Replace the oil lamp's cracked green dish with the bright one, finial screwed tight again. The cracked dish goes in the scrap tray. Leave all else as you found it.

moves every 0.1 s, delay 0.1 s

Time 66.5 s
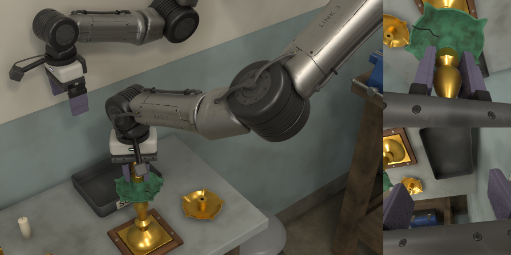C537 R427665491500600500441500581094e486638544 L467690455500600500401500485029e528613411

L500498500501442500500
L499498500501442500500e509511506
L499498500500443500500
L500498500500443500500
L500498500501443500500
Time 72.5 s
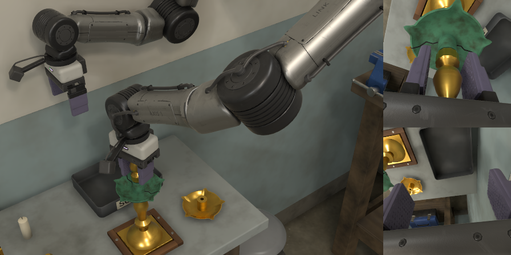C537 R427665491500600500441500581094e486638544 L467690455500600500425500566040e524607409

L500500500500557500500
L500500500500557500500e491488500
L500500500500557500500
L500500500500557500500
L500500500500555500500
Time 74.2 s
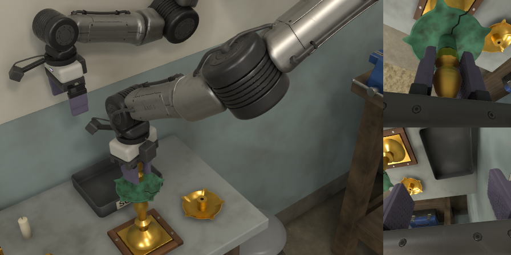C537 R427665491500600500441500581094e486638544 L467690455500600500559500581029e518599410

L500499500500455500500e504504499
L500499500500444500500
L500499500500443500500
L500499500500443500500
L500498500500443500500e506508499
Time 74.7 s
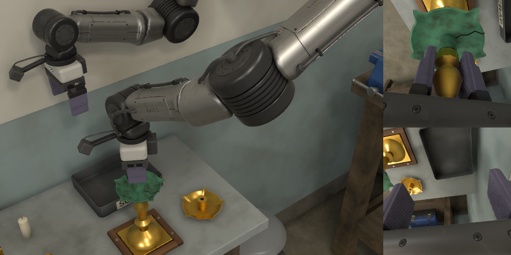C537 R427665491500600500441500581094e486638544 L467690455500600500481500598029e521602409

L500498500500443500500
L500498500500443500500
L500498500500443500500
L500498500501443500500e508509500
L500498500501443500500
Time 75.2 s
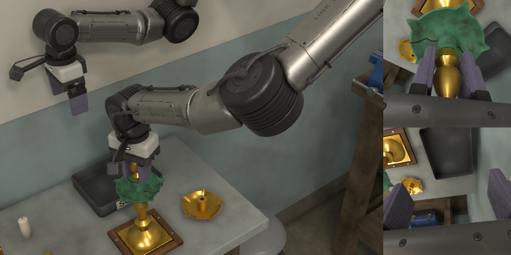C537 R427665491500600500441500581094e486638544 L467690455500600500406500535029e525608410

L500498500500443500500
L500497500500442500500
L501497500500443500500
L501497500500443500500e509510503
L500498500500443500500
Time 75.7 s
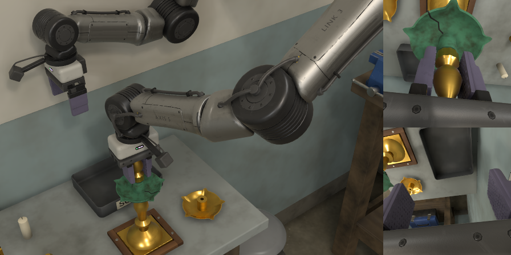C537 R427665491500600500441500581094e486638544 L467690455500600500421500438029e529614412

L500498500501443500500
L500498500501443500500
L500498500500443500500
L500498501500443500500e509511508
L500498501500443500500
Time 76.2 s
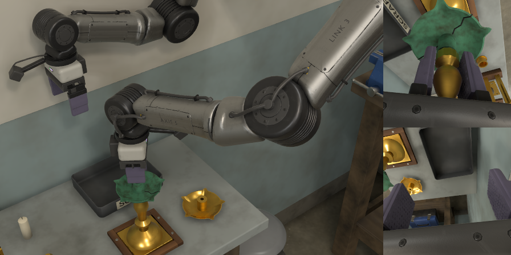C537 R427665491500600500441500581094e486638544 L467690455500600500512500401029e535621416

L500498501500443500500
L501497501500443500500
L500497501500443500500e510511513
L500497501500443500500
L500498501500443500500
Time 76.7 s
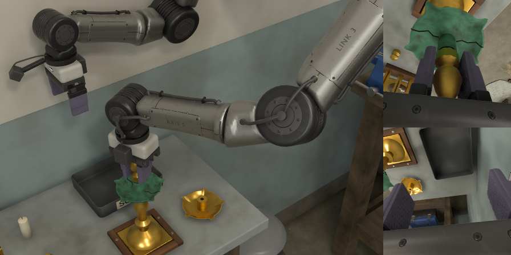C537 R427665491500600500441500581094e486638544 L467690455500600500591500459029e540627422

L500497501500443500500
L500497501500443500500e508509518
L500497501500443500500
L500497501500443500500
L500497501500443500500e507506522
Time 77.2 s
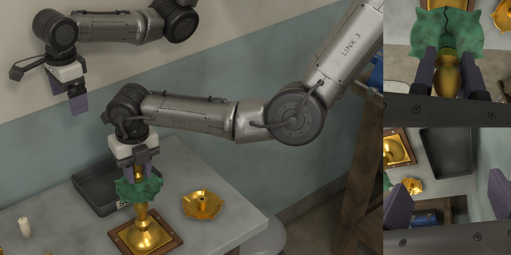C537 R427665491500600500441500581094e486638544 L467690454500600500583500556029e544632431

L500497501500447500500
L500498501500466500500
L500498501500487500500
hold
hold
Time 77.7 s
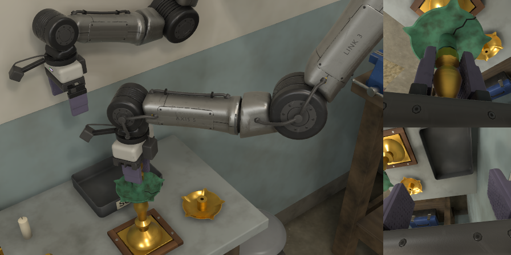C537 R427665491500600500441500581094e486638544 L467690455500600500535500594029e547634440

L500498501500500500511
hold
hold
hold
hold
hold
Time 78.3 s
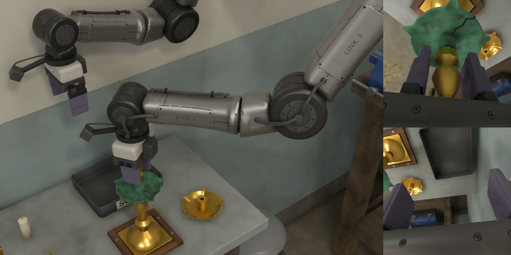C537 R427665491500600500441500581094e486638544 L467689455500600500535500594040e547634440

L499499500500513501500
L499499500500534501500e496497483
L500500500500550500500
L500500499500556500500
L500500500500557500500
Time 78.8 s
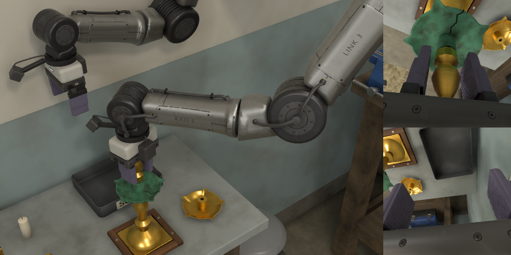C537 R427665491500600500441500581094e486638544 L467689455500600500569500572040e545633435

L500500500500557500500e491490477
L500500500500557500500
L499500499500557500500
L500500500501557499500
L500500500500557499500e489488483
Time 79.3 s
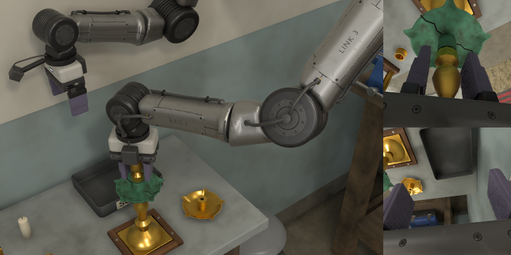C537 R427665491500600500441500581094e486638544 L467689455500600500598500478040e541628424

L500500500500557500500
L500500500500557500500
L500499500501557500500
L500500500500557500500e489486488
L500500500500557500500
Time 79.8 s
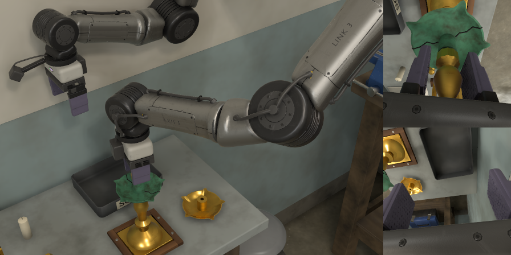C537 R427665491500600500441500581094e486638544 L467689455500600500532500405040e536622417

L500500500500557500500
L500500500500557500500
L500500499500557500500
L500500500500557500500e488485493
L500500500500557500500
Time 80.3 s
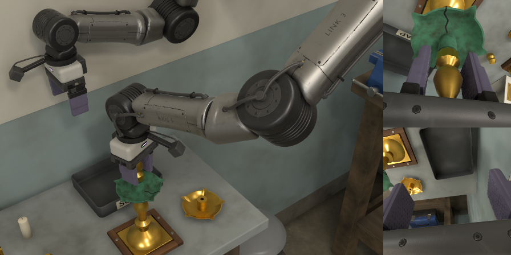C537 R427665491500600500441500581094e486638544 L467689455500600500436500423040e531616412

L500500500500557500500
L500500500500557499500
L500500500500557500500
L500499500500557500500
L500500500500557500500e490487498
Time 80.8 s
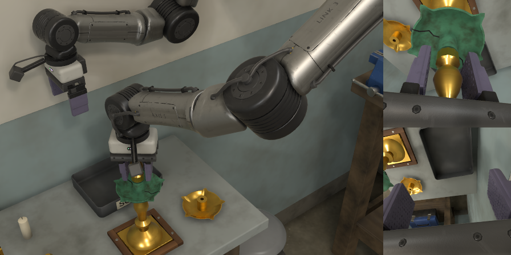C537 R427665491500600500441500581094e486638544 L467689455500600500401500515040e526609410

L499500500500557500500
L500500500500557500500
L501500500500557500500
L500500500500557500500
L499500500500557500500e491488501
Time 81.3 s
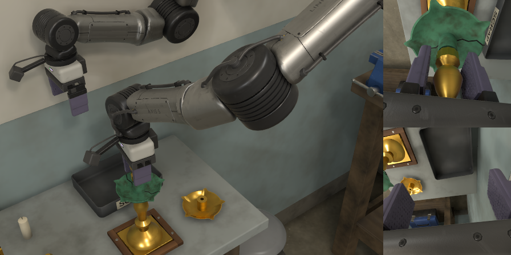C537 R427665491500600500441500581094e486638544 L467690455500600500461500592040e522603409

L500500500500557500500
L500500500500557500500
L500500500500545500500
L500500500500523500500
hold
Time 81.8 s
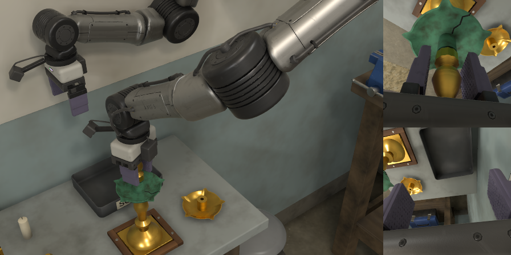C537 R427665491500600500441500581094e486638544 L467690455500600500554500584040e518599409

hold
L500500500500500500460
hold
hold
hold
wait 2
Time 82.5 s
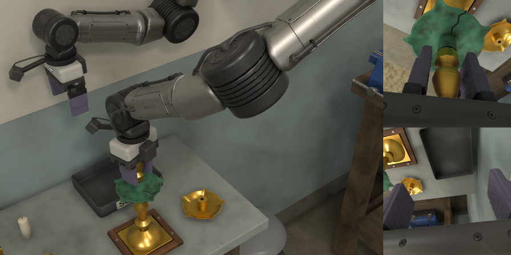C537 R427665491500600500441500581094e486638544 L467690455500600500559500581033e518598409

hold
hold
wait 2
L500500500500477500500
L500499500500454500500e504505499
L500499500500444500500
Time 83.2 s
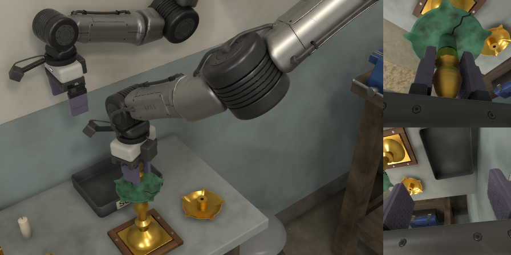C537 R427665491500600500441500581094e486638544 L467690455500600500541500591029e518599409

L500499500500443500500
L500499500501443500500
L500498500501443500500e506508499
L500498500500443500500
L500498500500443500500
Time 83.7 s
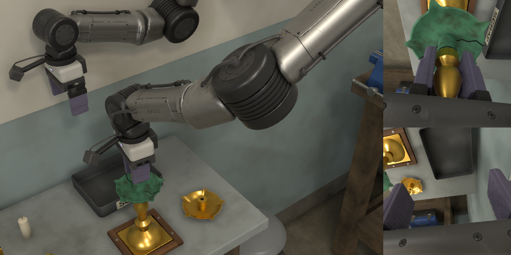C537 R427665491500600500441500581094e486638544 L467690455500600500444500583029e522604409

L500498500500442500500
L500498500500442500500
L500498500500443500500e508509500
L500498500500443500500
L500498500500443500500
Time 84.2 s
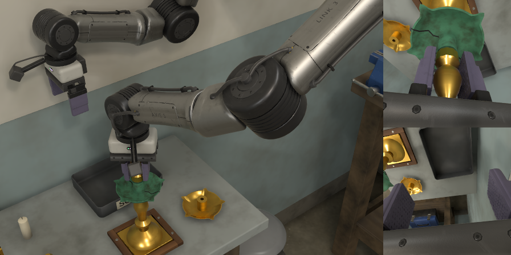C537 R427665491500600500441500581094e486638544 L467689455500600500400500495029e526609410

L500498500500443500500
L501498500500443500500
L501498500500443501500e510511503
L501498500500443501500
L500498499500443500500
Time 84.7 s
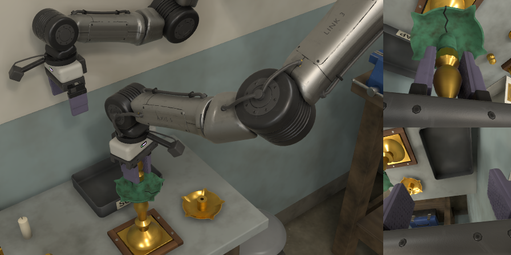C537 R427665491500600500441500581094e486638544 L467689455500600500453500412029e531616412

L500498499500443500500
L500498500500443500500e511511507
L501498500500443500500
L501498500500443500500
L501498500500443500500
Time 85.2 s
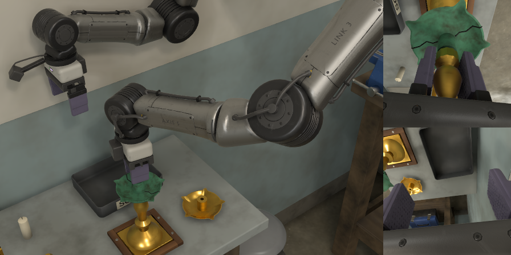C537 R427665491500600500441500581094e486638544 L467689455500600500551500414029e536622417

L500498500500443500500e510511513
L500498500500443500500
L500497500500443500500
L500497500500442500500e509510517
L500497500500443500500
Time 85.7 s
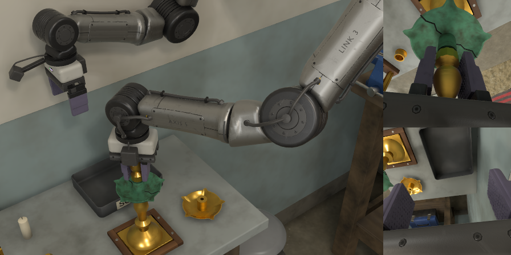C537 R427665491500600500441500581094e486638544 L467689454500600500600500498029e541629425

L500497500500443500500
L500497500500443500500e507509520
L500497501500443500500
L500497500500447500500
L500498500500466500500
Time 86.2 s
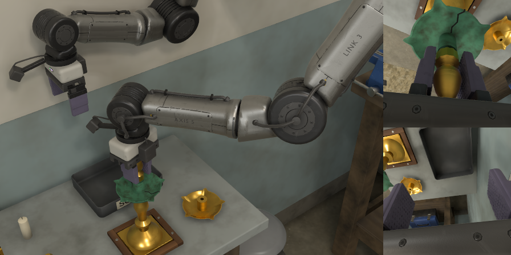C537 R427665491500600500441500581094e486638544 L467689454500600500554500584029e546633435

L500498500500486500500
hold
hold
L500498500500501500511
hold
hold
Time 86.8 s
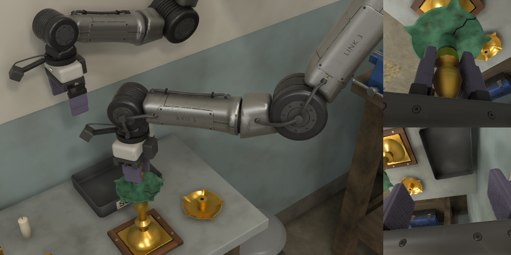C537 R427665491500600500441500581094e486638544 L467689455500600500534500594029e547634439

hold
hold
hold
L500500500500504500500
L500500500500523500500
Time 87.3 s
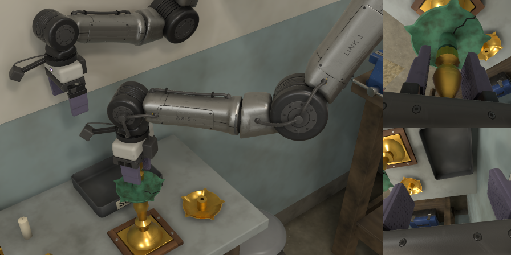C537 R427665491500600500441500581094e486638544 L467689455500600500535500594040e547634439

L500500500500544500500
L499499500500555500500
L500500500500557500500
L500500500501557500500e492491477
L500500500501557500500
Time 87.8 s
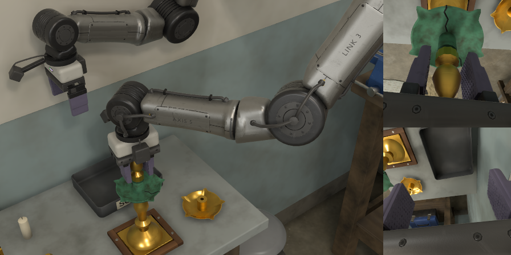C537 R427665491500600500441500581094e486638544 L467689455500600500592500538040e545632432

L499500499500557500500
L500500500500557500500
L501500500500557500500e490488482
L500500500500557500500
L500500500500557500500
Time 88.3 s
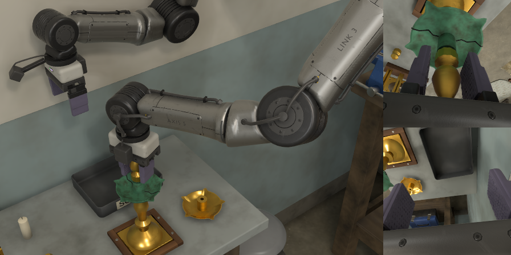C537 R427665491500600500441500581094e486638544 L467689455500600500581500441040e540627422

L500500501500557500500
L500500500500557500500e488486486
L500500500500557499500
L499499499500557499500
L500500500500557500500
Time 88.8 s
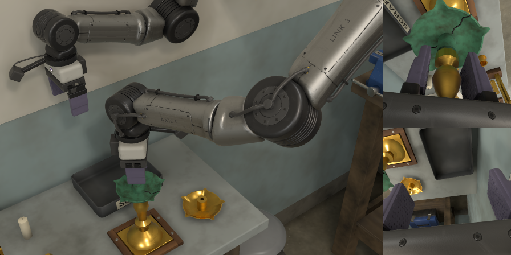C537 R427665491500600500441500581094e486638544 L467689455500600500492500400040e534620415

L500500500500557500500
L500500500500557500500
L500500501500557500500e488485493
L500500500501557500500
L500499499500557500500
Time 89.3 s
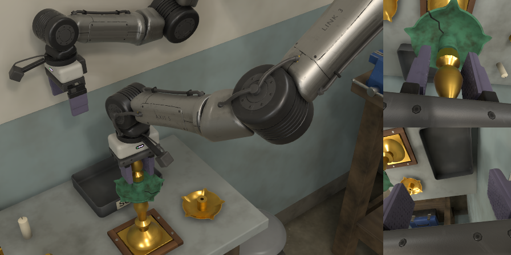C537 R427665491500600500441500581094e486638544 L467689455500600500411500455040e529614411

L500500500500557500500
L500500501500557500500
L500500500500557500500
L500500500500557500500
L500500500500557500500e490487499
